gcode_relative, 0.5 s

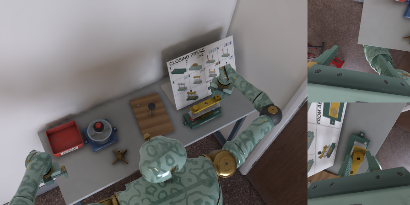R 462 -503 143, 1 0 -100, -78 -62 -1, 40. L 335 399 231, 0 0 -100, 0 -100 0, 110. Base. Camera -220 235 1559, 47 -25 -85, -42 -91 3

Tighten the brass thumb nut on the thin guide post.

T1 G91 G1 X0.5 Y-0.1 Z0.4 A0.0 B0.0 C0.4 S0.0
